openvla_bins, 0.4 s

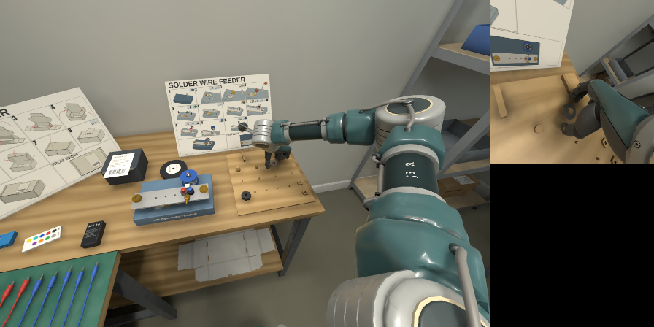R 113 -9 764, 0 72 70, 65 -53 55, 54, tips 15 13 124, 24 82 125, 6 82 125, -10 41 66, -21 39 59. Base. Head -31 44. Camera 553, 0 -72 -70

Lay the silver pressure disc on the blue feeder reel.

128 128 128 128 128 128 133 128 126 129 128 128 129 128 127 129 128 128 128 128 128 128 128 128 128 128 128
